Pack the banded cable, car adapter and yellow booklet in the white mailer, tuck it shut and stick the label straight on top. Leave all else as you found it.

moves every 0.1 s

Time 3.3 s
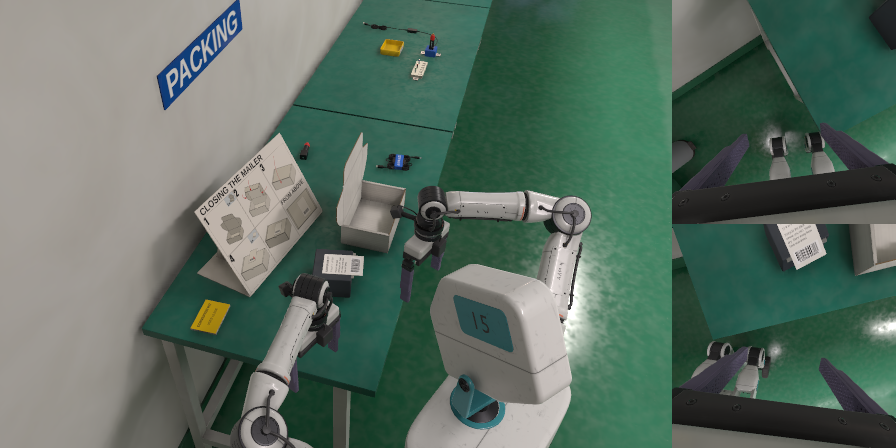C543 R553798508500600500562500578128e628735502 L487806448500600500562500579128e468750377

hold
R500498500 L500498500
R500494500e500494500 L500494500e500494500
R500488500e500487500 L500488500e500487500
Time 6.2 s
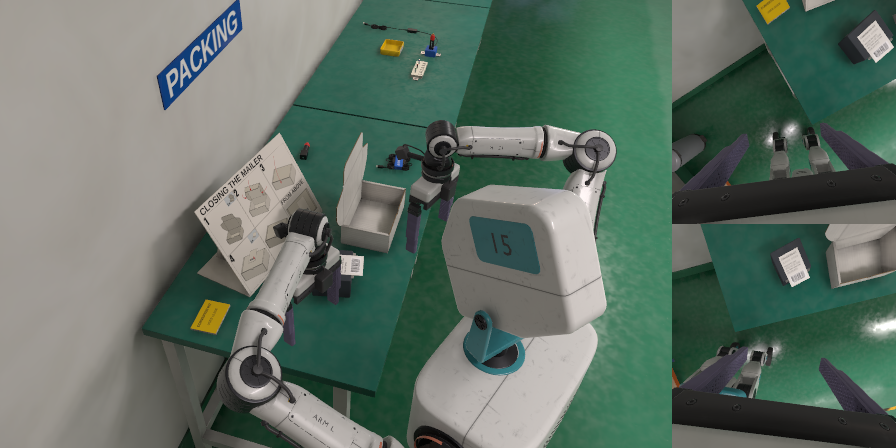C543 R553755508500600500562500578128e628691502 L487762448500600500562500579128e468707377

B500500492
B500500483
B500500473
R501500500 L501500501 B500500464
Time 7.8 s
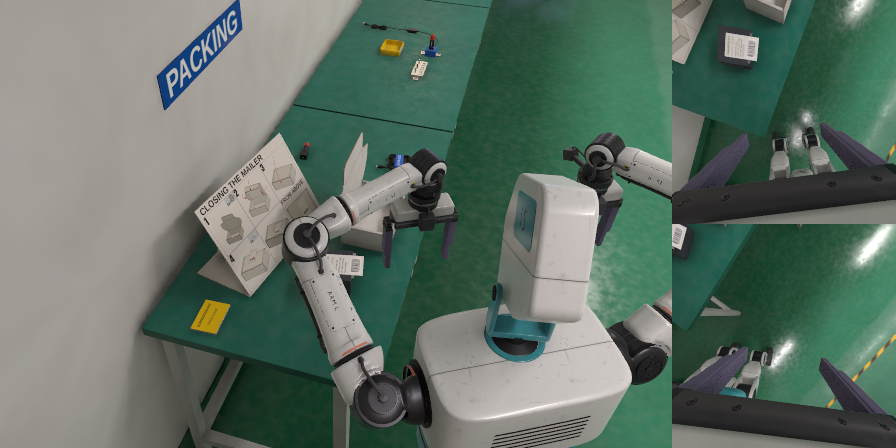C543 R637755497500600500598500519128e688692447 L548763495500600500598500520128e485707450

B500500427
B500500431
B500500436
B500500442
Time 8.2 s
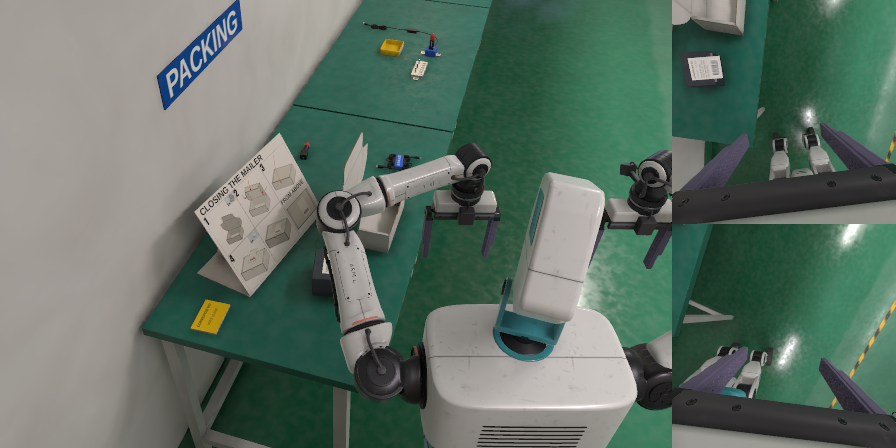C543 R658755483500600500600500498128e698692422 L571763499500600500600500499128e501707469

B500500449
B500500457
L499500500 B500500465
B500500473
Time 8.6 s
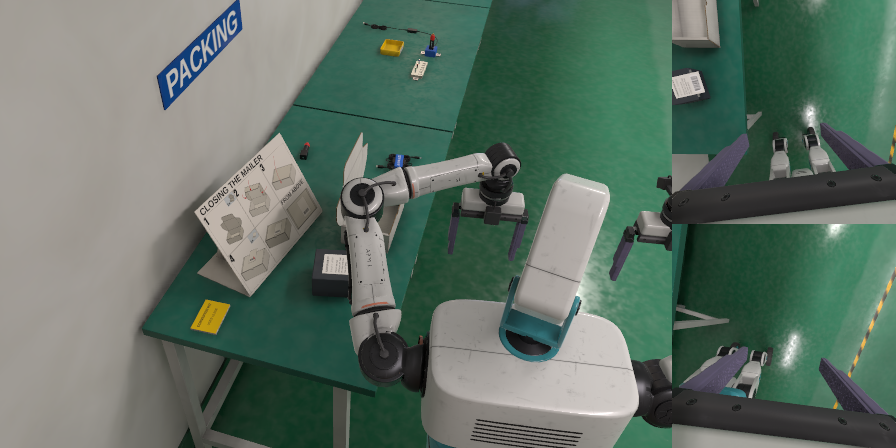C543 R669755472500600500599500486128e702692406 L585763499500600500599500486128e512707479

R499500501 B500500482
L499500500 B500500491
B502500497
B506500499
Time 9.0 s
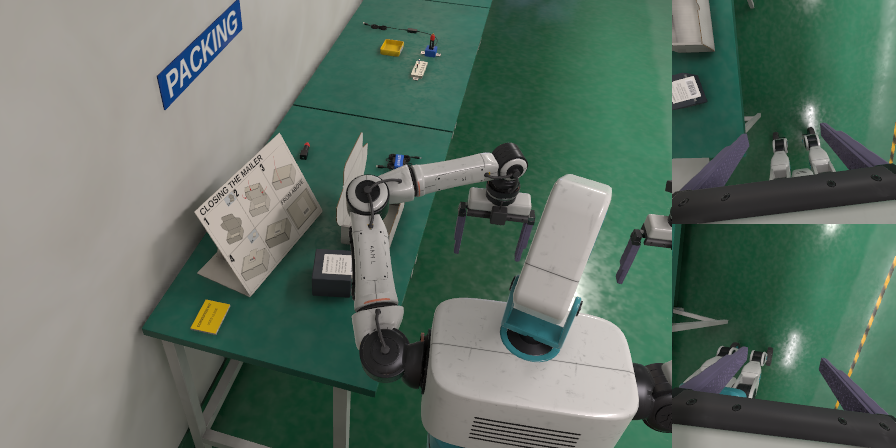C543 R671755470500600500599500483128e702692402 L588762500500600500599500484128e515707482

R500500501 B513500499
B520500498
B526500497
B531500496
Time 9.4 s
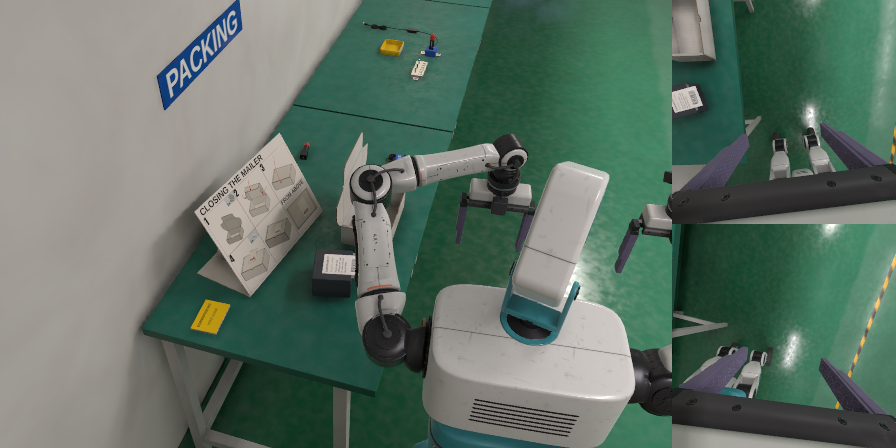C543 R673755479500600500598500483128e703691409 L590763509500600500599500483128e517707490

B537500495
B543500494
B548499493
B552499493
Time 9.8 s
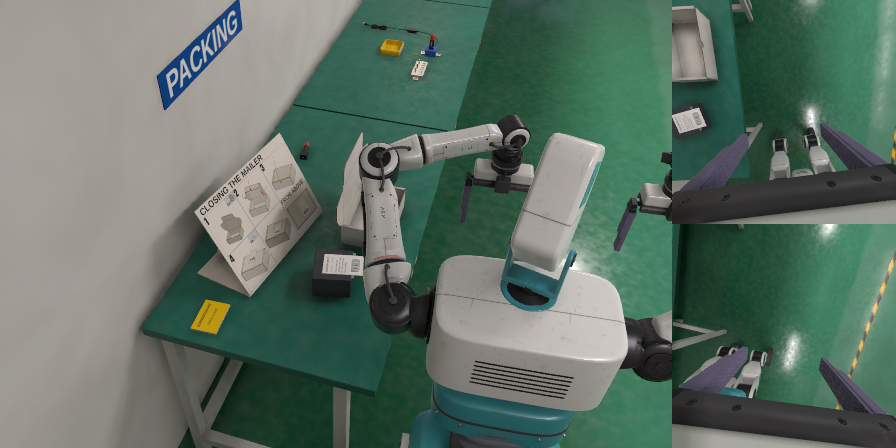C543 R678755495500600500598500481128e707691425 L595763526500600500598500481128e522707510

B556500493
B560500493
B563500492
L500500501 B566499491
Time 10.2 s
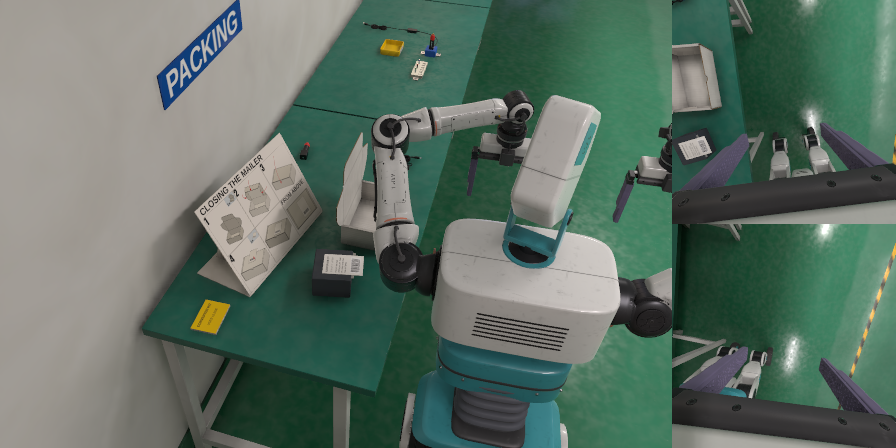C543 R685755518500600500598500479128e712691449 L603763551500600500598500479128e530707537

B568499491
B569499491
B570500491
B571500491
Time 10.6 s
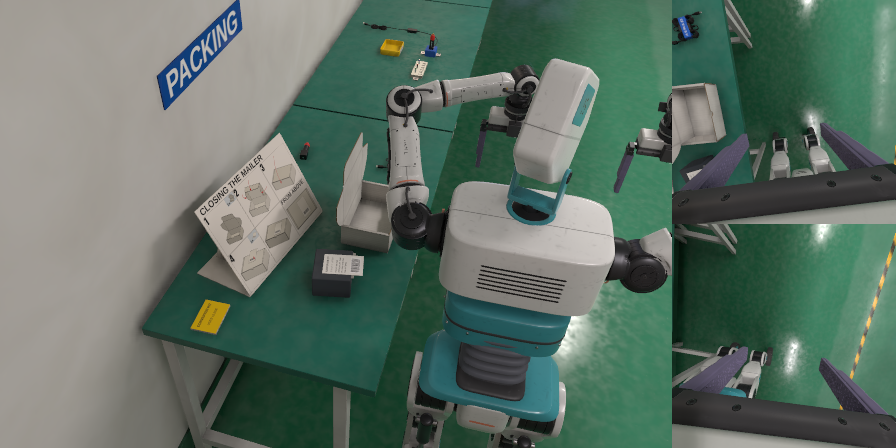C543 R695755549500600500597500476128e719691475 L614762585500600500597500476128e539707569

B571499491
B571499491
B569499491
B567500491
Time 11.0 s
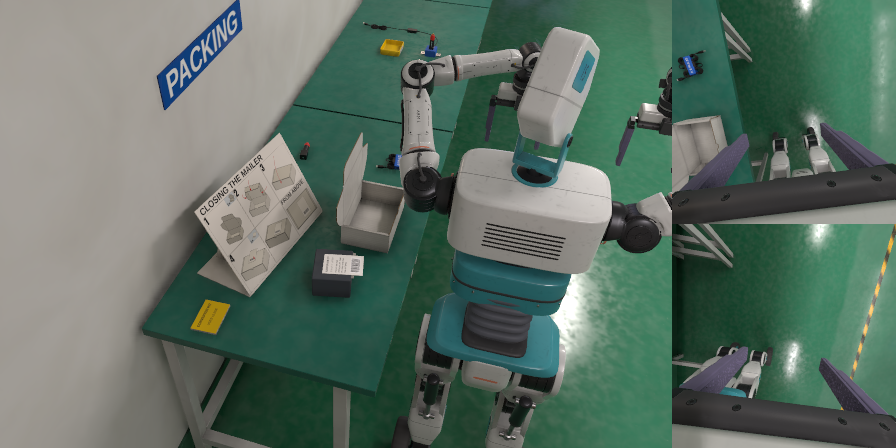C543 R705755577500600500596500473128e728691502 L625763615500600500596500473128e550707601

B564500491
B562500492
B558499493
B554499493
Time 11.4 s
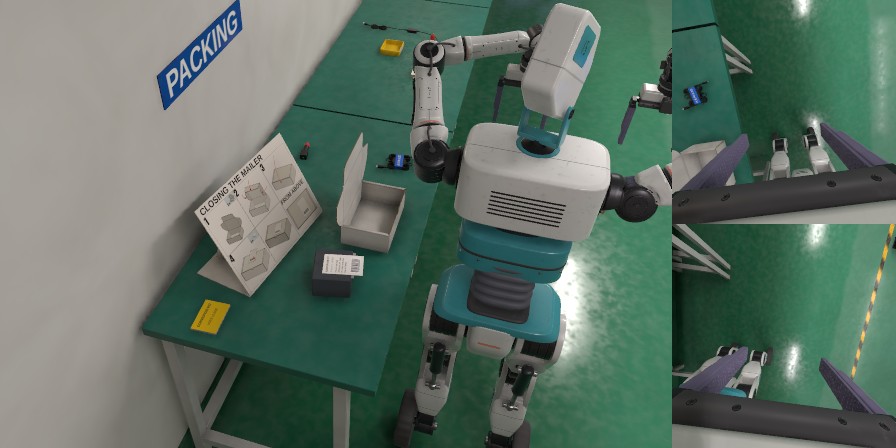C543 R713755598500600500596500471128e735691526 L634763638500600500596500471128e561707629

B550500493
B545500494
B540500495
B534500496
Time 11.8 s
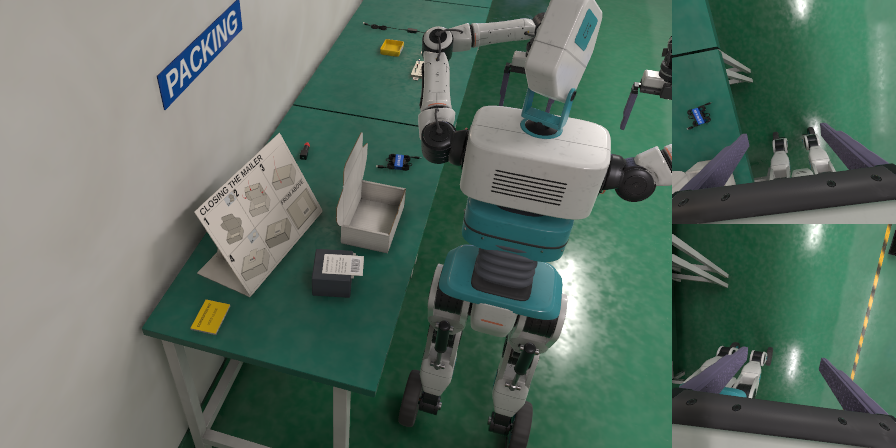C543 R722755618500600500595500469128e741691543 L643763659500600500595500469128e569707650

B529500496
B523500497
B516500498
B510500499
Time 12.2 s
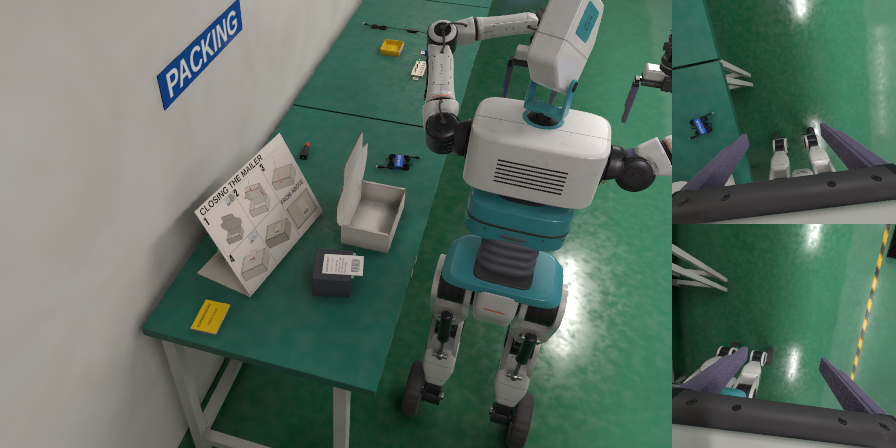C543 R725755625500600500595500468128e745691552 L647763667500600500595500468128e573707660

hold
B500500502
B499500507
B500500512
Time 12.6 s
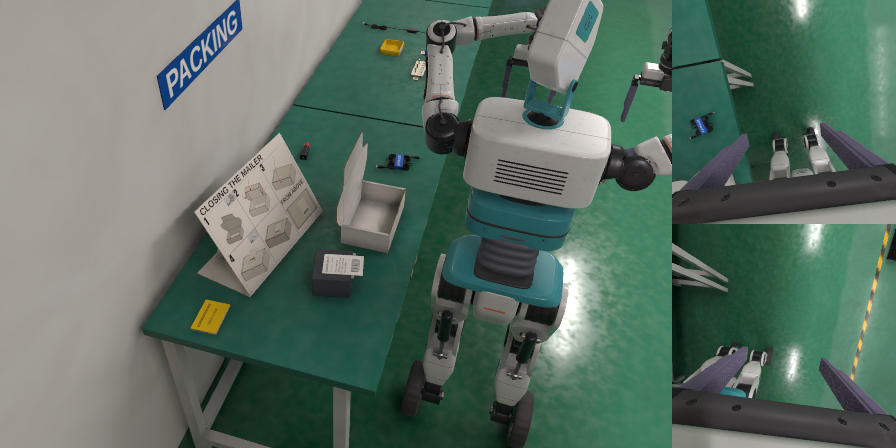C543 R724755627500600500595500469128e745691554 L646762667500600500595500470128e572707661

B501500516
B501500521
B500500526
R499500500 B500500530
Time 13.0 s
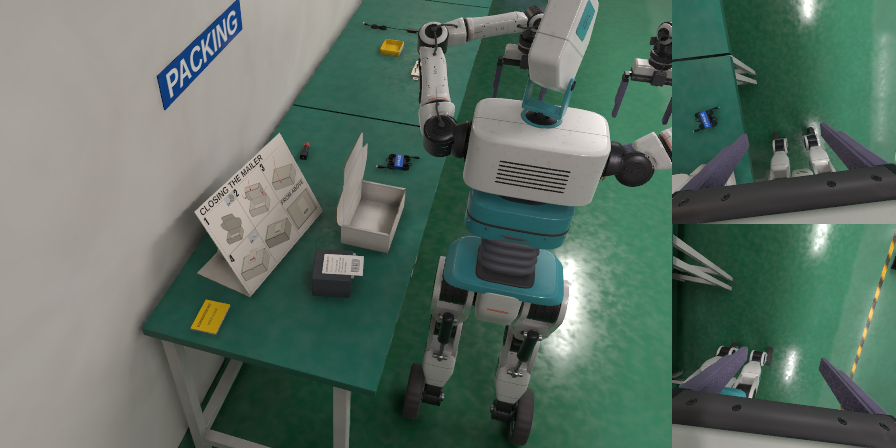C543 R719755634500600500597500476128e745691562 L638762669500600500597500476128e566707657

L499500500 B500500534
B500500539
B500500543
B500500547
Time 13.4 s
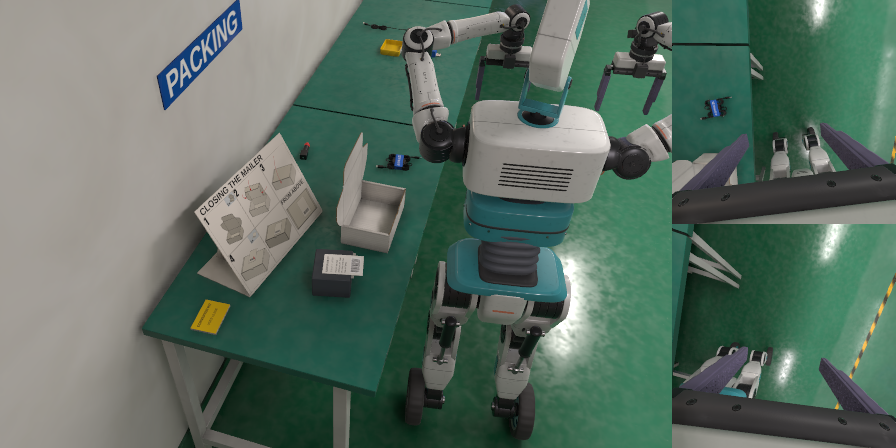C543 R709755645500600500599500489128e744691577 L624762670500600500599500489128e555707650

B500500551
B500500555
R499500501 B500500558
B500500562
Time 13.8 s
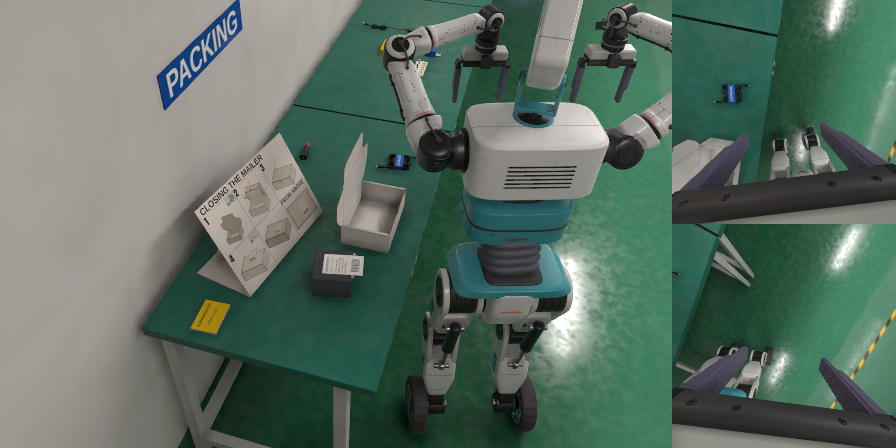C543 R693755659500600500600500506128e739691597 L605763669500600500600500506128e540707637

B500500565
B500500568
B500500570
L499500499 B500500573
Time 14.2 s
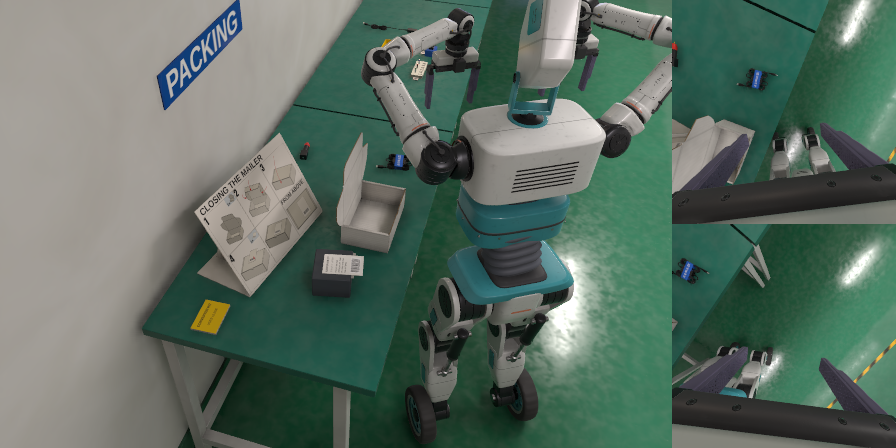C543 R673755671500600500597500524128e729691621 L585763663500600500597500525128e526707618

B500500576
B500500578
B500500579
B500500580
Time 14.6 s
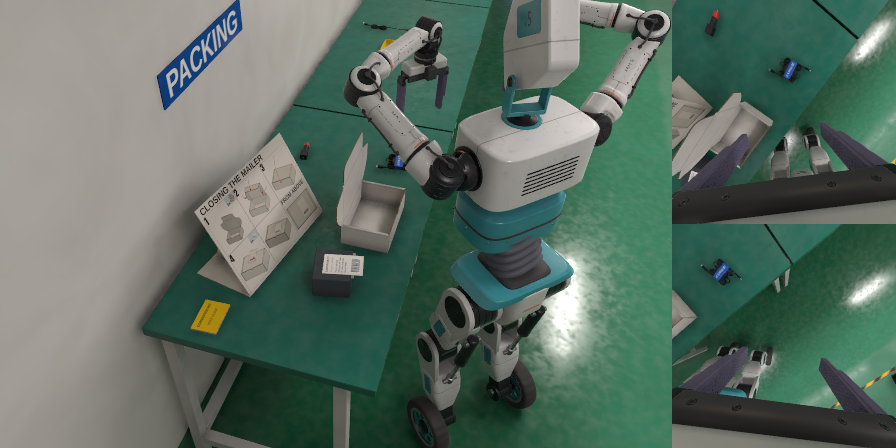C543 R641755680500600500587500550128e711691644 L558763649500600500587500550128e515707593

B500500582
B500500583
B500500584
B500500584
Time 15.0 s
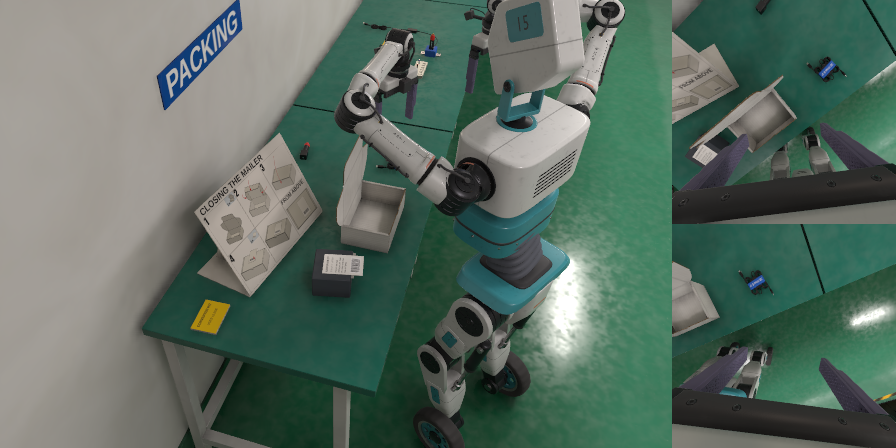C543 R609755681500600500571500570128e686691664 L537763629500600500571500571128e510707564

B500500584
B500500584
B500500584
B500500584
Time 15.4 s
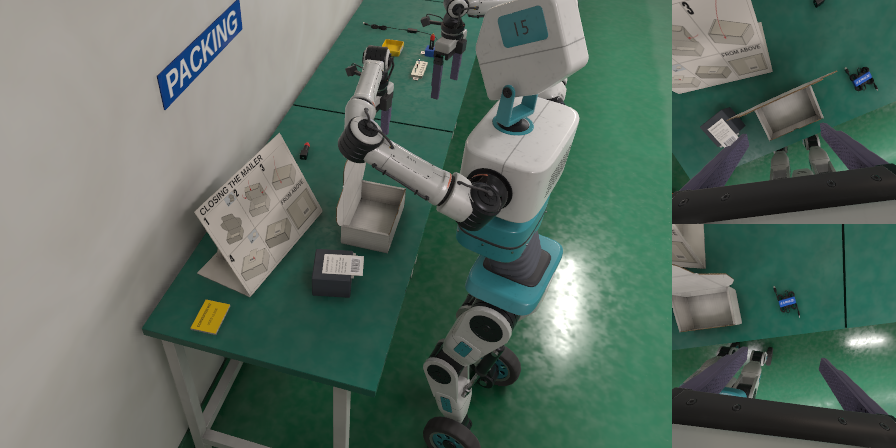C543 R582755674500600500553500585128e657691677 L524763608500600500553500585128e513707534

B500500583
B500500582
B500500580
B500500578
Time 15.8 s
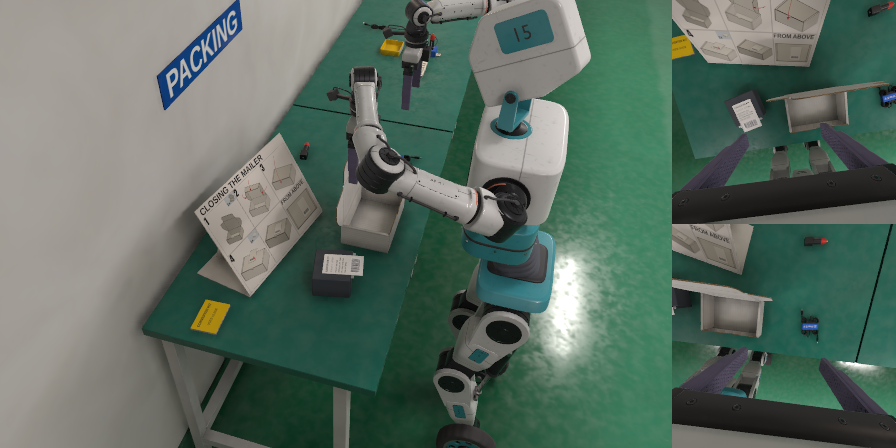C543 R552755658500600500527500596128e626691682 L514763578500600500527500596128e523707507

B500500576
B500500574
B500500572
B500500570
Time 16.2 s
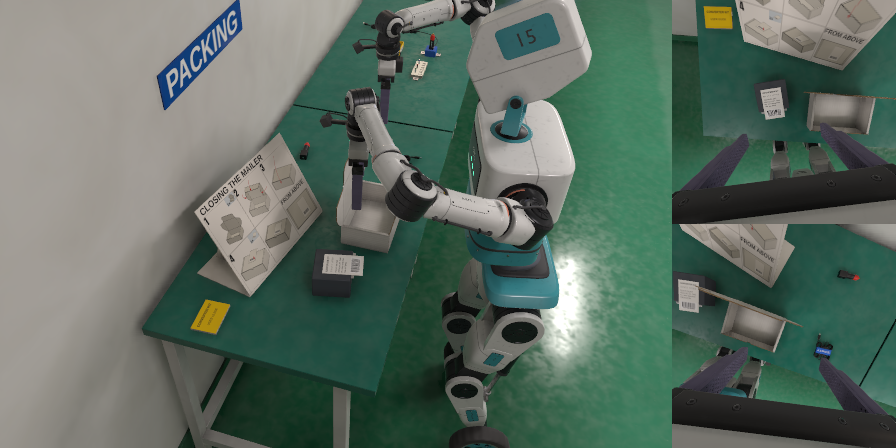C543 R531755639500600500504500600128e598691679 L513763553500600500504500600128e537707486

B500500567
B500500563
B500500560
L500500501 B500500557
